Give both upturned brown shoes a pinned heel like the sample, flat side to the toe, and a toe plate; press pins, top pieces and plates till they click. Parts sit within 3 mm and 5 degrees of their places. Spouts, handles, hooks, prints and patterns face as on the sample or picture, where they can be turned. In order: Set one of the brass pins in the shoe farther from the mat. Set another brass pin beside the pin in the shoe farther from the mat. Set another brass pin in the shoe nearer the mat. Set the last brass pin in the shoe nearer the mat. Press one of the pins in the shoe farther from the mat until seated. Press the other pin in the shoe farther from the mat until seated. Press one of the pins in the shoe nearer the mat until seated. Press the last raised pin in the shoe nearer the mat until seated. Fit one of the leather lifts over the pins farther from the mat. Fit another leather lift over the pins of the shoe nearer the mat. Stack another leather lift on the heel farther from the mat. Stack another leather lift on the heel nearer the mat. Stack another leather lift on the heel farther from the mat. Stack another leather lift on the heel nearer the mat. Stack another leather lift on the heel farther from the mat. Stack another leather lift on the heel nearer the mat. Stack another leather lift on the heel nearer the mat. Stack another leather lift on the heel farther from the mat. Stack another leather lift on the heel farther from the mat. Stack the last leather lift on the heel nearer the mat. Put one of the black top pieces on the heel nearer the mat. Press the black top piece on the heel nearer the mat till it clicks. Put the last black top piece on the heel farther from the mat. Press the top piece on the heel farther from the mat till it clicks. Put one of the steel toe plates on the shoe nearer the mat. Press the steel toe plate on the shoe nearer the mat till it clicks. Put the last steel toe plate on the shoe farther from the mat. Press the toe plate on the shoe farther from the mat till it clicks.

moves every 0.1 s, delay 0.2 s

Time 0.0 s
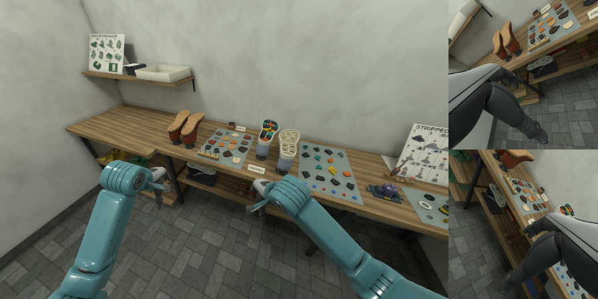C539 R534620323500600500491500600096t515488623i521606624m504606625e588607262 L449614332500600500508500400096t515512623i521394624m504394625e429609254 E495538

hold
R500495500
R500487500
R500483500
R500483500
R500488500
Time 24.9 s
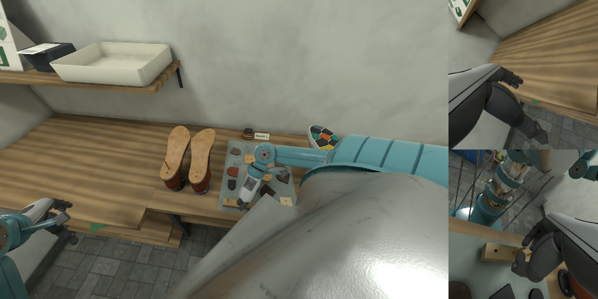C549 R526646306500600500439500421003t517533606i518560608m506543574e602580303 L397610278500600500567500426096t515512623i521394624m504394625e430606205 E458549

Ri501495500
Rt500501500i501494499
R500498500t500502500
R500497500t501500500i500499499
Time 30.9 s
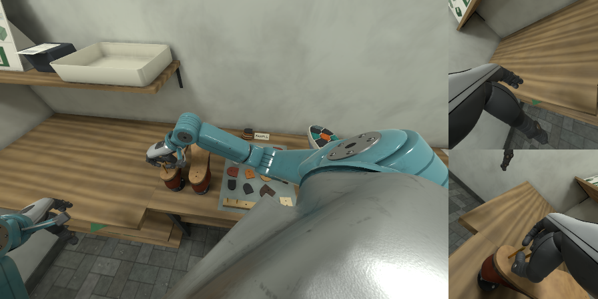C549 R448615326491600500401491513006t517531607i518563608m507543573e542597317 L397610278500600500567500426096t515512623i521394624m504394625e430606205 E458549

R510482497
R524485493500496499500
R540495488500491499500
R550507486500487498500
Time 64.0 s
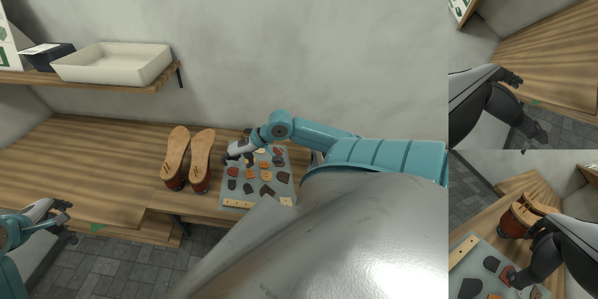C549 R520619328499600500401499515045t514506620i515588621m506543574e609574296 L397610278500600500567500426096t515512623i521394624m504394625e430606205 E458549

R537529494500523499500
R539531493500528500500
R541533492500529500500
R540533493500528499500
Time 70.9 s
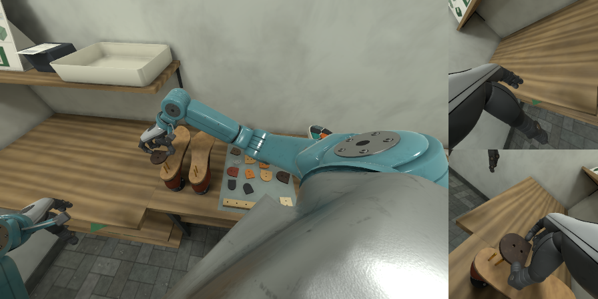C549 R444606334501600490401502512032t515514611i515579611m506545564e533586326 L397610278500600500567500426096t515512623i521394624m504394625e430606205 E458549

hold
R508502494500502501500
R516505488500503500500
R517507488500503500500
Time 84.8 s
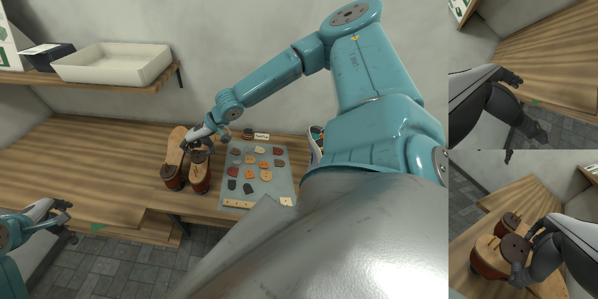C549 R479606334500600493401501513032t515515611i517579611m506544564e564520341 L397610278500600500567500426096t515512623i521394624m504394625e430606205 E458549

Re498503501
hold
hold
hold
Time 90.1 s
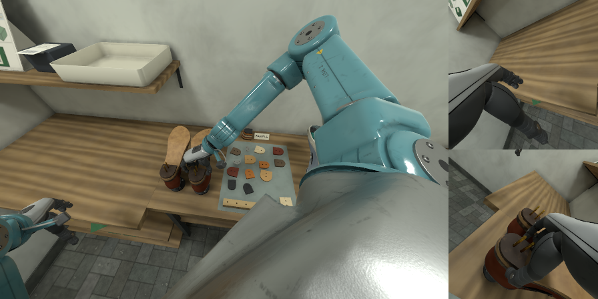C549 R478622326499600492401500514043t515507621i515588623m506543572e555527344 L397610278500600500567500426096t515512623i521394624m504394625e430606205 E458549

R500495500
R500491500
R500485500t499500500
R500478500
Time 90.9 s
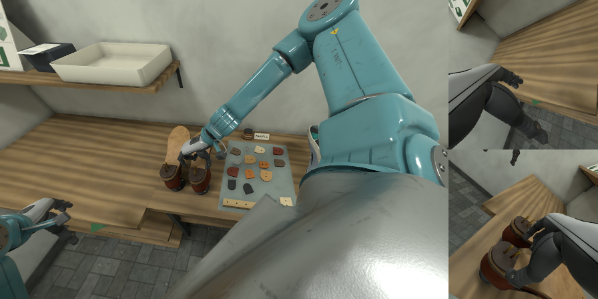C549 R478610326499600493401500514045t515506621i515588623m506543574e556517342 L397610278500600500567500426096t515512623i521394624m504394625e430606205 E458549

R500493500
hold
hold
R512501503t500501498i500498496
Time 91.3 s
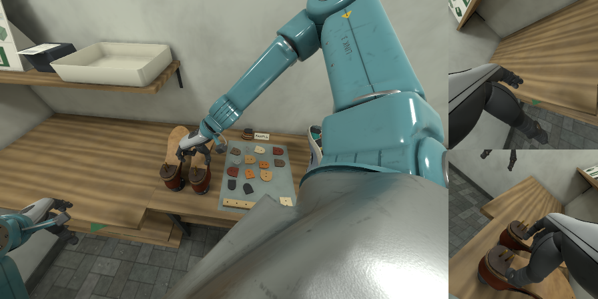C549 R478605326499600492401500514044t515506621i515588623m506543574e556509339 L397610278500600500567500426096t515512623i521394624m504394625e430606205 E458549

R527500507500501500500t500503499i500498500
R544500511501502500500t500509498i500492500m500500498
R555501513t500502499i500498500m500500501
R561505514501502499500t500506499i500494498m500500499
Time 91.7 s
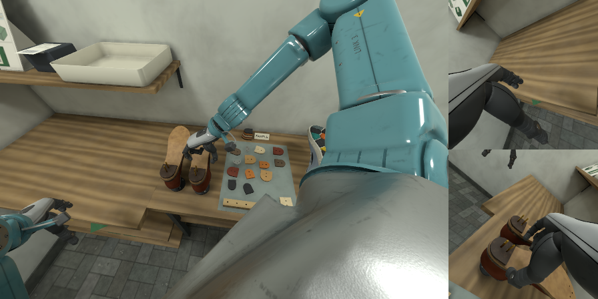C549 R486605328499600493401500515041t515508620i515586621m506543574e561509338 L397610278500600500567500426096t515512623i521394624m504394625e430606205 E458549

R562511515502503499500t501509499i501491498m500500497
R561520514502503499500t501511499i501490498
R559527514502502499500t501506499i501494499m500500497
R555535513502502498500t500501500i500499500m500500497
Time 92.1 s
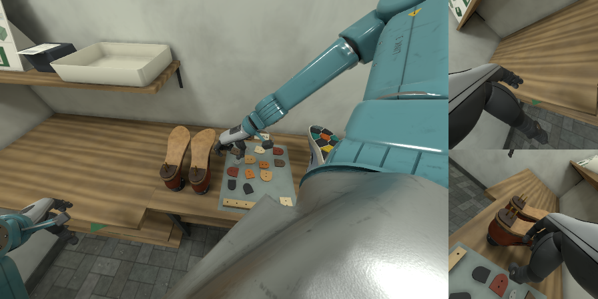C549 R512608334498600495402499519027t515517619i516576620m506543571e582507329 L397610278500600500567500426096t515512623i521394624m504394625e430606205 E458549

R551542512502503498500t499487499i499513499m500500504
R549546511t500501490i500499489
R546547510502502499500t500500488i500502488
R541544509502502499500t500496496i499504497
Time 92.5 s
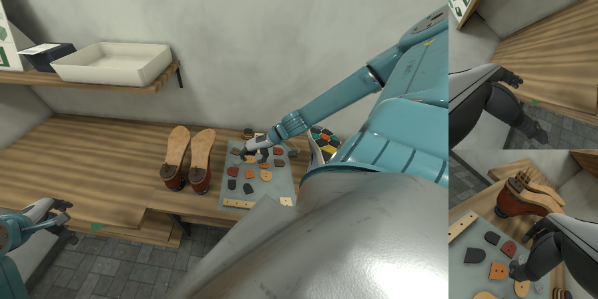C549 R535624339499600498403499522030t515515618i516579619m506543571e597517323 L397610278500600500567500426096t515512623i521394624m504394625e430606205 E458549

R535540507501502499500t500489506i499510507
R527533505t499491508i500506508
R517525504t498496504i500504505
R509514502t498498502
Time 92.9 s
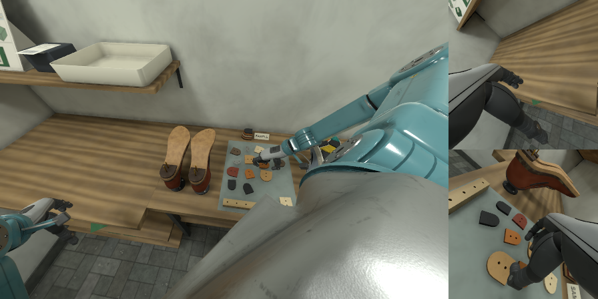C549 R552644343499600499403499525039t515510616i515584616m506543574e604533320 L397610278500600500567500426096t515512623i521394624m504394625e430606205 E458549

R503505500501501499500t501499501
hold
Rt501500500
hold
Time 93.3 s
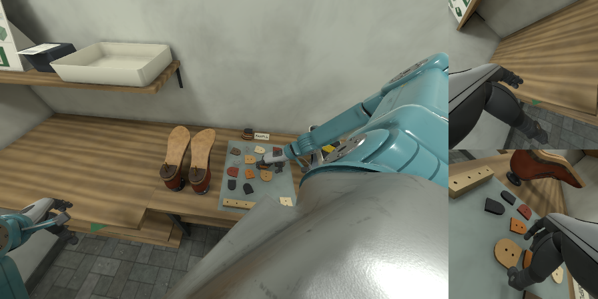C549 R555648344500600500403500526041t515508618i515586618m506543574e604536321 L397610278500600500567500426096t515512623i521394624m504394625e430606205 E458549

R500500501
R500503501
R500507500
R500510500
R499510500500499500500
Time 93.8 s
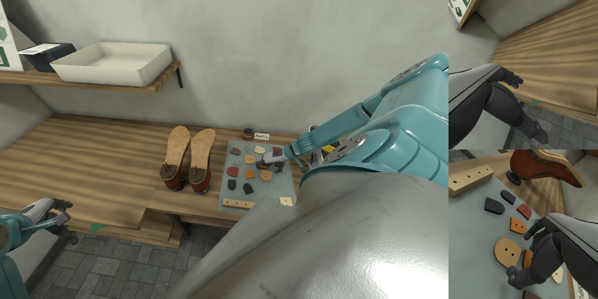C549 R555648344500600500403500526041t515508618i515586618m506543574e604537321 L397610278500600500567500426096t515512623i521394624m504394625e430606205 E458549

R499510500
R500510500
R501508500
R501505500
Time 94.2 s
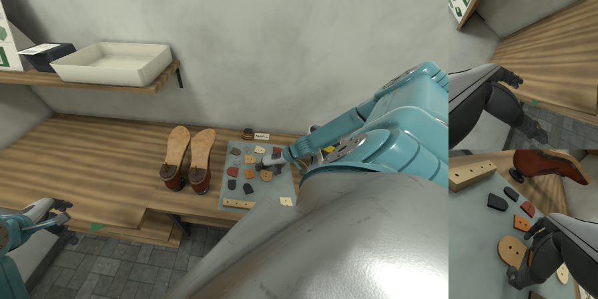C549 R555653344500600500403500525041t515508618i515586618m506543574e603540321 L397610278500600500567500426096t515512623i521394624m504394625e430606205 E458549

R500503500
hold
hold
R500509500t500505493i500495493
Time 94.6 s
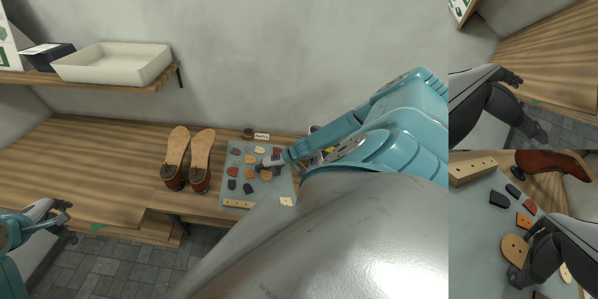C549 R555655344500600500403500525041t515508617i515586618m506543574e603542322 L397610278500600500567500426096t515512623i521394624m504394625e430606205 E458549

R500515500
R500514500t500505493i500495493
R501510500t501505495i501495495
Ri501494497
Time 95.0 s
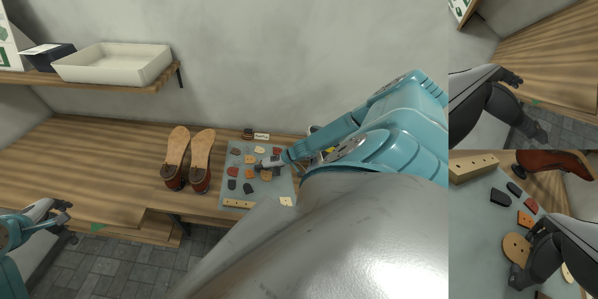C549 R555657345500600501403500525035t515513611i515582611m506543574e602544323 L397610278500600500567500426096t515512623i521394624m504394625e430606206 E458549

Rt501504499i501495500
R501503499t501511499i502488499m500500498
R501502499t501518497i503480496m500500497
R501500499t501521496i503478495m500500497
R501498499t502521494i503479493m500500497
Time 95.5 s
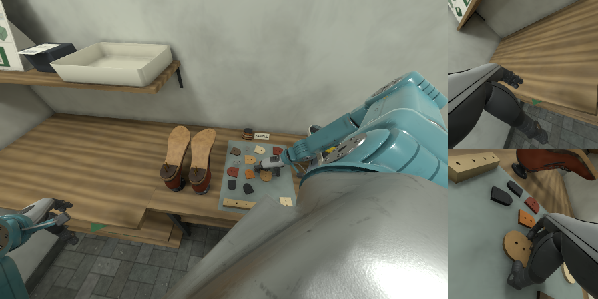C549 R555657344500600501403500525031t516515607i516580608m506543574e602545322 L397610278500600500567500426096t515512623i521394624m504394625e430606205 E458549

R501495500m500500497
R500491500m500500497
R500487500t501521493m500500497
R500486500
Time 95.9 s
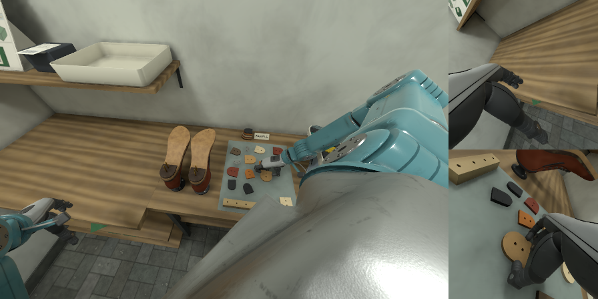C549 R555656344500600500403500525030t516516608i516579609m506544569e602544322 L397610278500600500567500426096t515512623i521394624m504394625e430606205 E458549

R500491500m500500497
hold
Rm500500497
hold
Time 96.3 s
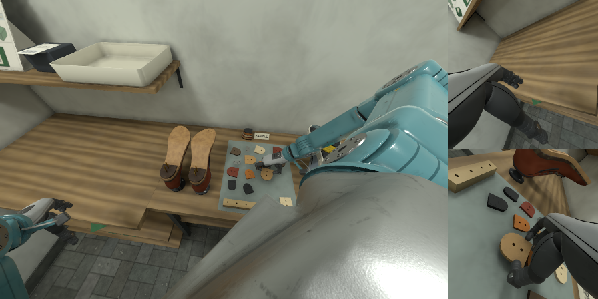C549 R555651344500600500403500525030t517516609i516578609m506544566e603539321 L397610278500600500567500426096t515512623i521394624m504394625e430606205 E458549

hold
Rt499521492m500501499
hold
Re503502497 Le500500501
hold
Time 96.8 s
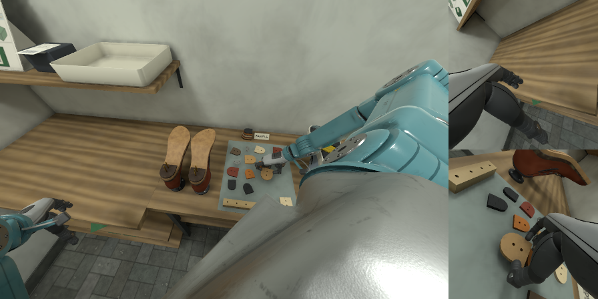C549 R555651344500600500403500525030t517517609i516579609m506544563e603539321 L397610278500600500567500426096t515512623i521394624m504394625e430606205 E458549

hold
Re503501497 Le500500500
hold
R497497501
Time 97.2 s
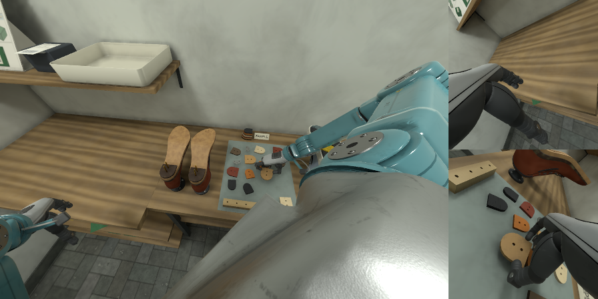C549 R555651344500600500403500525030t517517609i516579609m506545563e604540320 L397610278500600500567500426096t515512623i521394624m504394625e430606205 E458549

R492488502499500500500
R484478505
R477473506499500500500e501487499
R473471507499499500500e497487503 Le500500500
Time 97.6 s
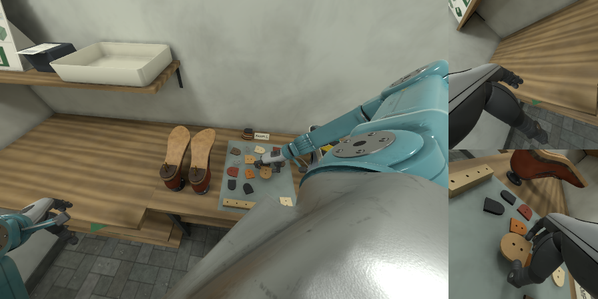C549 R551646345500600500403500525030t517517609i516579609m506545563e605537319 L397610278500600500567500426096t515512623i521394624m504394625e430606205 E458549

R470468509499499501500e493486506
R467467509498499501500e492486507
R464463511497499501500e493490506
R462460512497498500500e495493505
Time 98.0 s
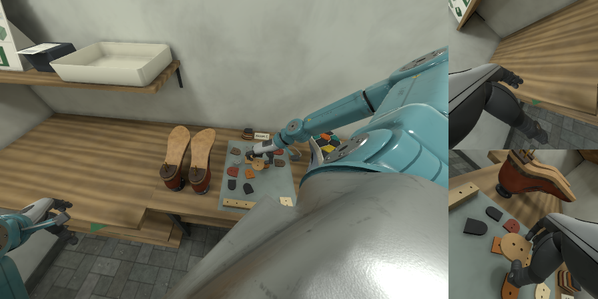C549 R541634348500600498403500523030t517517609i516579609m506545563e604532320 L397610278500600500567500426096t515512623i521394624m504394625e430606205 E458549

R459457512497498500500
R457456512497498501500
R456456512498498501500
R456457512498499501500
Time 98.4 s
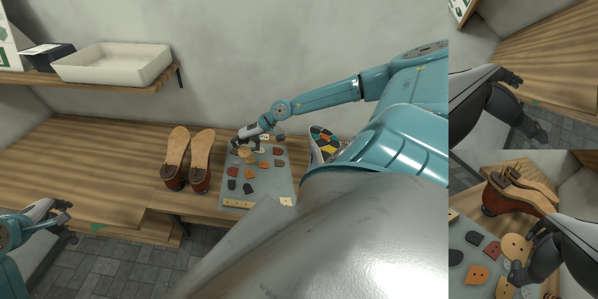C549 R521615353500600493402501519030t517517609i516579609m506545563e600532324 L397610278500600500567500426096t515512623i521394624m504394625e431606205 E458549

R455460510497499501500
R451467504497498501500
R446476498498498500500
R453487493499498500500t498520493e442553511
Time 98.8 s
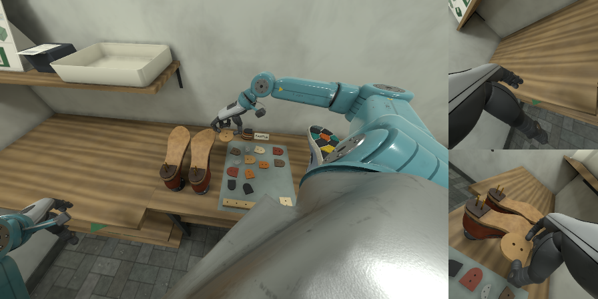C549 R504600357498599490402500518030t517517609i516579609m506545563e595551327 L397610278500600500567500426096t515512623i521394624m504394625e430606205 E458549

R468497492499499500500e450552499
R477503491498499500500e459541493
R477503491e463528494
R473504490499499500500e462523494
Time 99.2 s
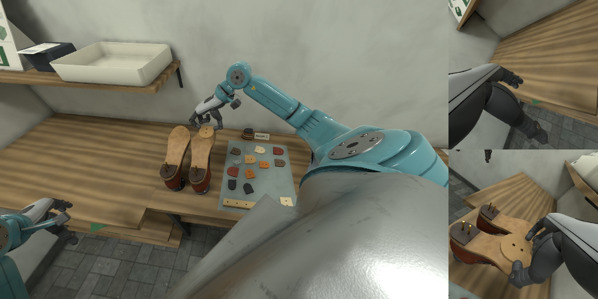C549 R487595354499599487401501516030t515517609i516579609m506545563e573574331 L397610278500600500567500426096t515512623i521394624m504394625e431606205 E458549

R462509485498499500500e453524490
R451514479498498500500e447523486
R446518476498498500500e448518484
R448517476498498501500e454512485
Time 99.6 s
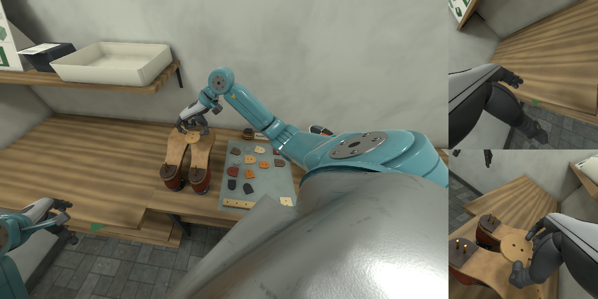C549 R470599347499599484401501513030t514517609i516579609m506545563e549588326 L397610278500600500567500426096t515512623i521394624m504394625e430606205 E458549

R454515479498498501500e462507486
R461513482e466505485
R470512486e475504487
R479510490e485503492
